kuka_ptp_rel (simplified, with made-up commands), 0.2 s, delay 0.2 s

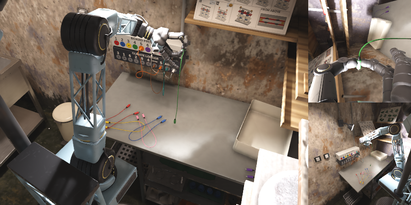R joints -11 12 7 108 -72 77 -57, 692 -69 547, 32 -86 -40, -5 40 -91, 5, tips 0 -17 156, 30 95 176, 0 12 159, -30 95 177. Torso joints 595. Base. Camera -249 -486 1239, 59 37 -72, 52 -85 -2

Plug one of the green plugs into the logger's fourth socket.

PTP_REL {A1 2.83, A2 2.34, A3 1.55, A4 -0.11, A5 -1.87, A6 -1.34, A7 1.90}
GRIP(0.0)
